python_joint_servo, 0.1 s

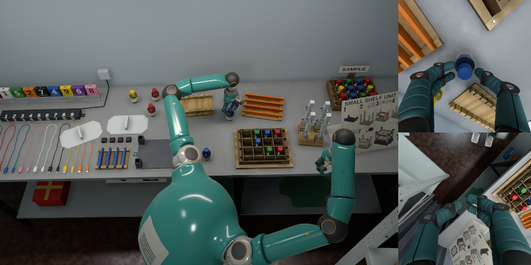R joints 151 57 -86 74 119 -109 -53, 529 -139 311, -1 -1 -100, -27 96 -1, 8, tips 0 -13 145, 12 11 146, -12 12 146. L joints 98 105 -68 98 -76 88 -147, 470 478 79, -1 1 -100, -96 -27 0, 36, tips 0 28 146, 12 -26 147, -12 -26 147. Torso joints 347. Base. Camera -169 -494 1551, 24 52 -82, 88 -48 -5
right.servo_j([2.631, 1.001, -1.494, 1.284, 2.079, -1.911, -0.930])
right.gripper.move(0.008)
right.move_thumb(0.000, -0.013, 0.145)
right.move_index(0.012, 0.011, 0.146)
right.move_middle(-0.012, 0.012, 0.146)
left.servo_j([1.715, 1.841, -1.182, 1.703, -1.334, 1.536, -2.560])
left.gripper.move(0.036)
left.move_thumb(0.000, 0.028, 0.146)
left.move_index(0.012, -0.026, 0.147)
left.move_middle(-0.012, -0.026, 0.147)
torso.move(0.347)
base.move(0.000, 0.000, 0.000)

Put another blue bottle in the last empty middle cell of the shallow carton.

right.move_thumb(0.000, -0.012, 0.145)
left.servo_j([1.713, 1.842, -1.182, 1.705, -1.334, 1.533, -2.560])
left.gripper.move(0.035)
left.move_thumb(0.000, 0.025, 0.146)
left.move_index(0.012, -0.023, 0.147)
left.move_middle(-0.012, -0.023, 0.147)
